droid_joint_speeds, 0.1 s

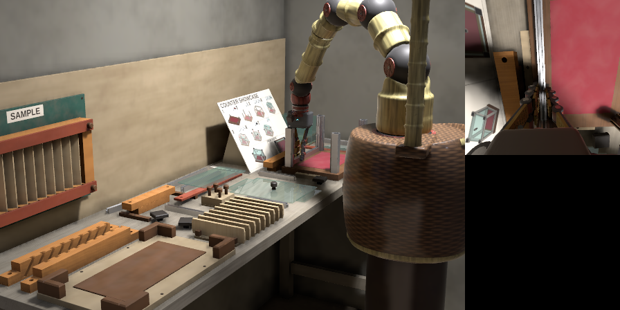R joints 45 50 29 63 1 38 51, 526 -493 899, 1 -1 -100, -99 11 -1, 13. Torso joints 397. Base. Camera -314 1939 1556, 41 -88 -25, -91 -42 -1

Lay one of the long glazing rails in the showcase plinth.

[0.01, 0.03, -0.03, -0.03, 0.04, 0.06, -0.06, 0.79, 0.000, 0.000, 0.000, 0.00]
